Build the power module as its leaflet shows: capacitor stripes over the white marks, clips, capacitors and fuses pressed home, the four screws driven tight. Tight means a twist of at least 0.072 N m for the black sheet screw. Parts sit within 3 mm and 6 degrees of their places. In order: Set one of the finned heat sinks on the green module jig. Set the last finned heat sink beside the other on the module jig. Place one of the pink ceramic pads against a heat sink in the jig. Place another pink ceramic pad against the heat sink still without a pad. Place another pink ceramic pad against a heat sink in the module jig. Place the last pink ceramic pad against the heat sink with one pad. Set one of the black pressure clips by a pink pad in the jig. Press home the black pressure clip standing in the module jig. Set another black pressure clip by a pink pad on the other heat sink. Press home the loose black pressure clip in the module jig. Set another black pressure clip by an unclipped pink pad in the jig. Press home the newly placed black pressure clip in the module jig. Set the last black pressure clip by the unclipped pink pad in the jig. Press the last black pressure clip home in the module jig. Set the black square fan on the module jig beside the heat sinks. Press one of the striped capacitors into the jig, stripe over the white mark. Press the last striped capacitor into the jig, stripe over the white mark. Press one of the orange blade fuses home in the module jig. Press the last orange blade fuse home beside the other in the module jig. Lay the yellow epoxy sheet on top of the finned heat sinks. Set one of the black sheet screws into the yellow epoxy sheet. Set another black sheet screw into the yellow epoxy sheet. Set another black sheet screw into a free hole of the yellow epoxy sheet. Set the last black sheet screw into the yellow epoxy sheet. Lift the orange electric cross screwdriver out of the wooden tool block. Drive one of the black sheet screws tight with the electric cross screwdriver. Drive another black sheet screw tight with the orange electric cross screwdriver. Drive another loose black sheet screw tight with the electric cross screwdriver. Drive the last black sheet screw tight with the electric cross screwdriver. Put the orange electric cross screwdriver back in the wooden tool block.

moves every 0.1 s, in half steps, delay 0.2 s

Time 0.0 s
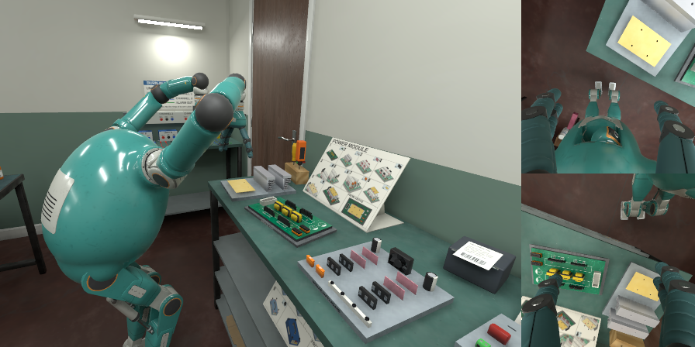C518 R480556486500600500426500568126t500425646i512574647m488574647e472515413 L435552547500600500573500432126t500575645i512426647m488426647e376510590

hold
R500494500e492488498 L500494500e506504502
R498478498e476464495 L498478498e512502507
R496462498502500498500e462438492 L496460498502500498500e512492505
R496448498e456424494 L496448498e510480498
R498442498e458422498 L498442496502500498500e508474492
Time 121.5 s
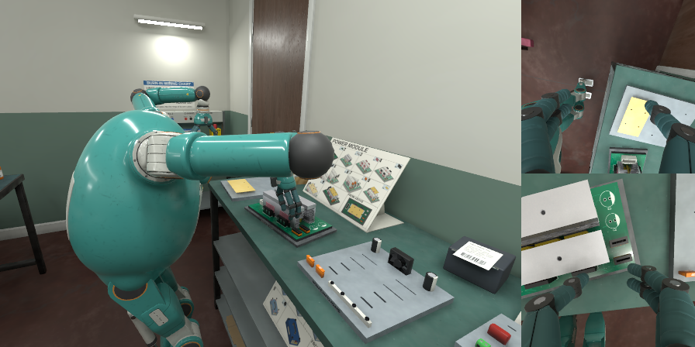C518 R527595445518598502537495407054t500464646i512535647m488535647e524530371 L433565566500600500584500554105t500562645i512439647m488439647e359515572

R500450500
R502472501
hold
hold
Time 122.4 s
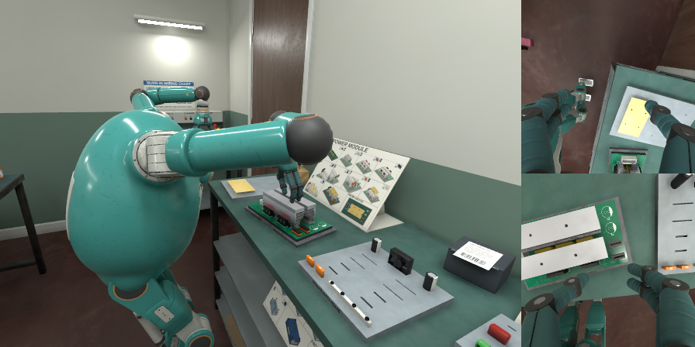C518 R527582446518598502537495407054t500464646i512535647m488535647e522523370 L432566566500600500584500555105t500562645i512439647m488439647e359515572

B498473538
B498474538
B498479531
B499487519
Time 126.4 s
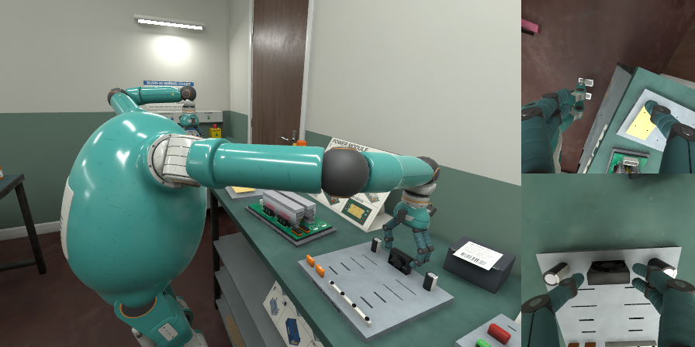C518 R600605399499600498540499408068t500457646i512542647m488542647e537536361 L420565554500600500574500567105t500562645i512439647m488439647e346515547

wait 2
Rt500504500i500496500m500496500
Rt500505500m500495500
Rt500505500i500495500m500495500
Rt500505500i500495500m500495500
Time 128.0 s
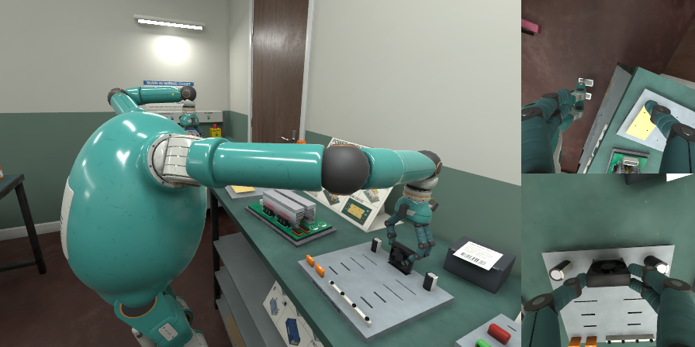C518 R600599399499600499539499408055t500464645i512536646m488536646e537534361 L420565554500600500574500567105t500562645i512439647m488439647e346515547

R469448536500512500500i500491499
R451468554500522500500
R436482571499528502500t500511498m500491499
R426488584499534502500e503484512
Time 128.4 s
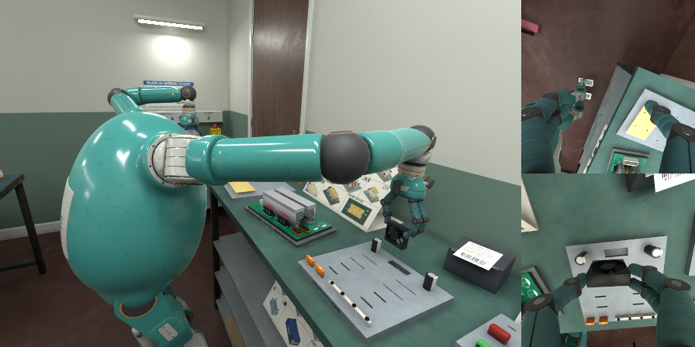C518 R595586405500600499532499405055t500464645i512536647m488536647e536528360 L420565554500600500574500567105t500562645i512439647m488439647e346515547

R419488592500538500500
R418488596500540500500
R418488596499540502500i500492499
R419488594499538502500
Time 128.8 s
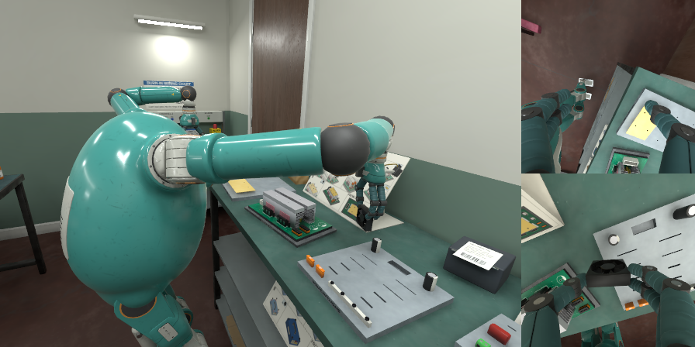C518 R578583424500600499507499400055t500464645i512536647m488536647e536525362 L420566554500600500574500567105t500562645i512439647m488439647e346515547

R419488594499538502500
R416488595502540501500
R416490595502540501500e510488571
R419490594499540502500
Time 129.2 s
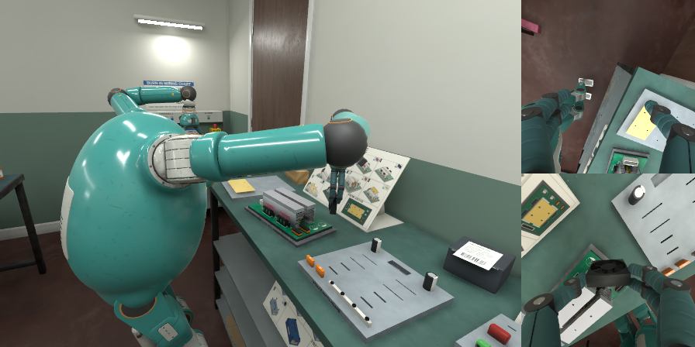C518 R560580445500600498477498403055t500464645i512536647m488536647e539524372 L420565554500600500574500567105t500562645i512439647m488439647e346515547

R418488596499540502500
R418490596500540500500
R419488594500540500500
R419488594500540500500
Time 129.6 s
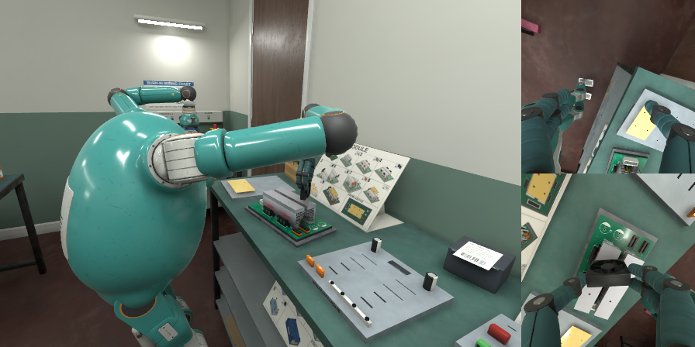C518 R541578467499600499449499414055t500464645i512536647m488536647e541522390 L420566554500600500574500567105t500562645i512439647m488439647e346515547

R419488594500538500500
R424490587500534500500
R434496577500532500500
R449514559502524501500
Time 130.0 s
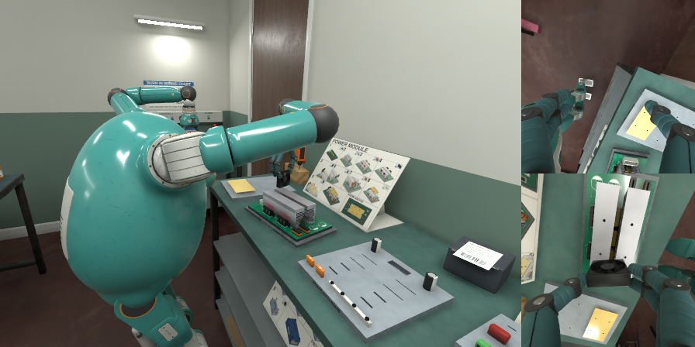C518 R523575488500600499426499432055t500464645i512536647m488536647e537520412 L420565554500600500574500567105t500562645i512439647m488439647e346515547

R464534542502514501500
R480556523
R493572510500502500500e501530512
R498568504
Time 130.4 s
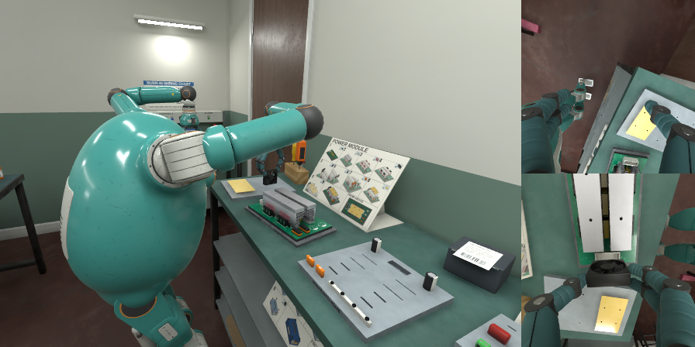C518 R513580500499600499417499444055t500464645i512536647m488536647e532521427 L420566554500600500574500567105t500562645i512439647m488439647e346515547

R500550500
R498528499
hold
R500500500
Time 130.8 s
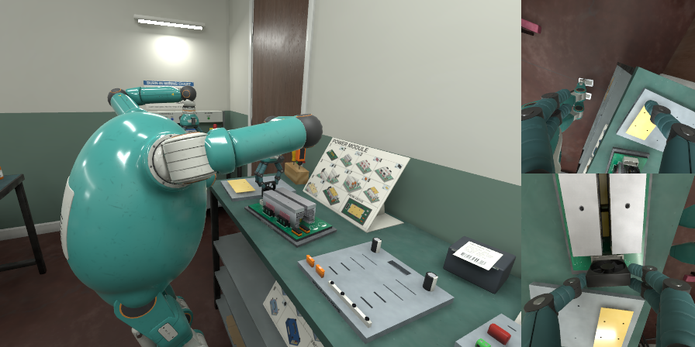C518 R513594500499600499417499445055t500464645i512536647m488536647e532527429 L420565554500600500574500567105t500562645i512439647m488439647e346515547

hold
R501502498502500501500
R503510499504500500500
R503518499504500500500
R503524499
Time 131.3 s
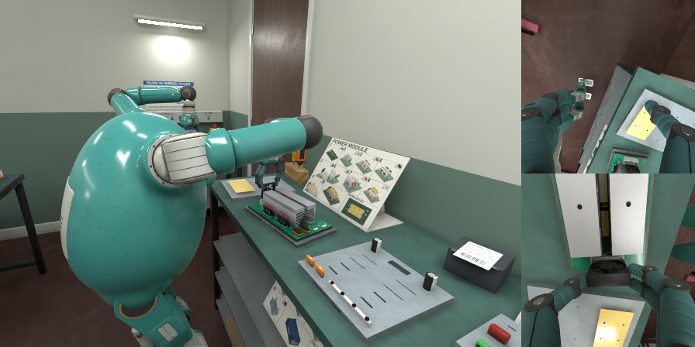C518 R513594500499600500417499445055t500464645i512536647m488536647e532528429 L420565554500600500574500567105t500562645i512439647m488439647e346515547

R502524501503500499500
R500520500
R500516500
R500510500
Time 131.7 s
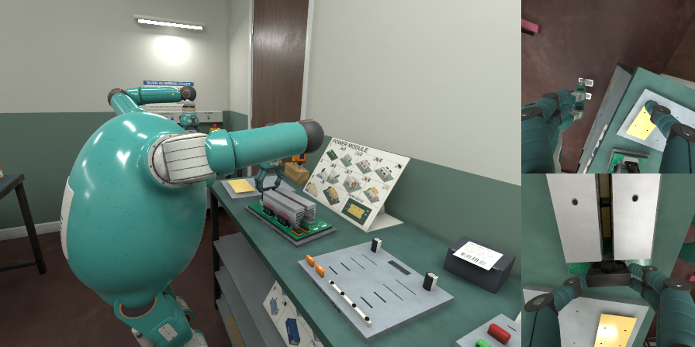C518 R513599500499600502417501445055t500464645i512536647m488536647e533531428 L420566554500600500574500567105t500562645i512439647m488439647e346515547

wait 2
Rt500505499i500496499m500495499
R502500501t500500501i500500501m500500501
Rt500498500i500501500m500502500
R500498500t500497500i500503500m500503500
R500486500t500496500i500503500m500503500
R500472500i500503500m500503500
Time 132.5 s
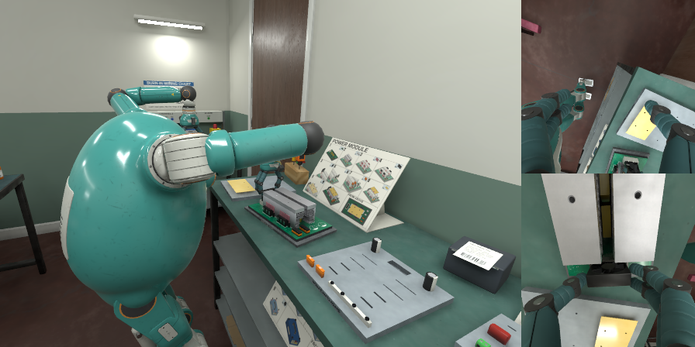C518 R513601500500600502417501445059t500462646i512538647m488538647e533532428 L420566554500600500574500567105t500562645i512439647m488439647e346515547

R500466500t500497500
R500468500
R500480500
hold
